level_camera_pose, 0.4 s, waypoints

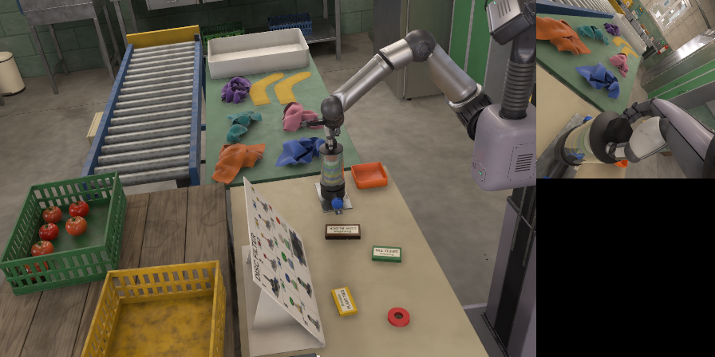R 116 874 1462, 0 100 0, 11 0 99, 37, tips 12 13 105, 20 64 106, 5 63 105, -9 34 55. Base. Camera 1093, -6 56 83, 99 10 0
R529719616500600500511500599037t500500500i500500500m500500500r500500500 B500500500

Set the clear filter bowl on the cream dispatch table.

R529718616500600500437500578018t501520496i499490497m500491497r500500497
